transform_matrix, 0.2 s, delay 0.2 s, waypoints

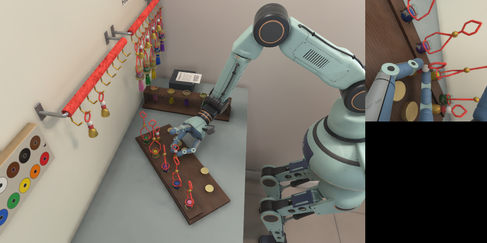R 536 212 835, 45 84 -31, 84 -27 48, 78, tips 0 -14 147, 97 55 127, -13 8 147. Base. Camera 379 804 1564, 16 -70 -69, -97 -23 0
matrix: -0.313 0.835 0.452 0.536 0.474 -0.274 0.836 0.212 0.823 0.477 -0.310 0.835; gripper: 0.078; thumb: 0.000 -0.014 0.147; index: 0.097 0.055 0.127; middle: -0.013 0.008 0.147
base: 0.000 0.000 0.000

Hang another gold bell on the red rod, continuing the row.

matrix: -0.308 0.836 0.454 0.538 0.475 -0.278 0.835 0.212 0.825 0.472 -0.311 0.875; gripper: 0.073; thumb: 0.000 -0.013 0.147; index: 0.098 0.056 0.126; middle: -0.009 0.005 0.146
